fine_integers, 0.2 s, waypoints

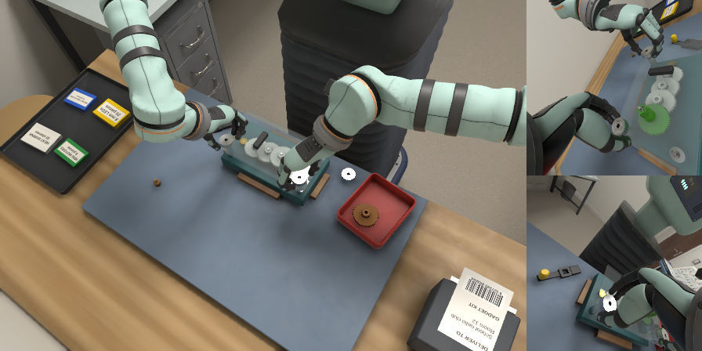R 429 -79 918, 0 1 -100, -96 28 1, 32, tips 13 17 105, 17 62 105, 3 61 105. L 429 91 918, -2 0 -100, -86 51 1, 32, tips 13 -17 105, 18 -61 105, 4 -61 106. Base. Camera 734 285 1558, -37 -34 -86, -55 83 -10
42913,-7928,91803,-18866,25032,206,3168,1312,1689,10488,1746,6160,10527,318,6074,10521,42870,9052,91779,15407,-27218,-92,3165,1274,-1710,10486,1831,-6125,10545,359,-6144,10589,0,0,0

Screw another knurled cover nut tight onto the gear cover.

43014,-7954,91859,-24146,20078,39,3152,1301,1700,10488,1746,6166,10524,319,6078,10517,42969,9036,91822,21403,-22942,-45,3174,1282,-1719,10487,1731,-6125,10545,358,-6150,10585,-1,7,5
